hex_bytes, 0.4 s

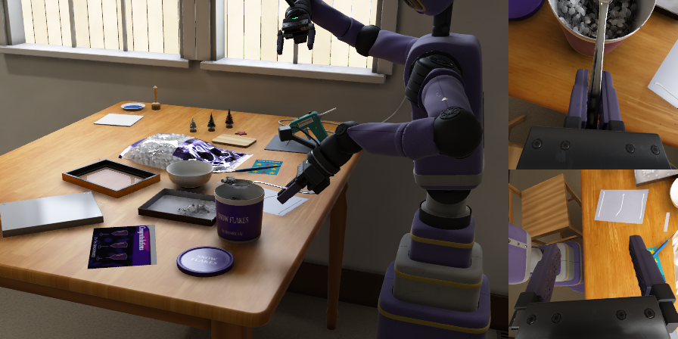R 105 255 1604, -11 57 -82, -93 22 28, 68. L 67 489 1197, -70 71 6, 9 0 100, 10. Camera 580, 0 34 94, 100 -1 0

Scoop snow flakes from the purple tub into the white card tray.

7FF8008008008008000008088067F67F68297F7FE3
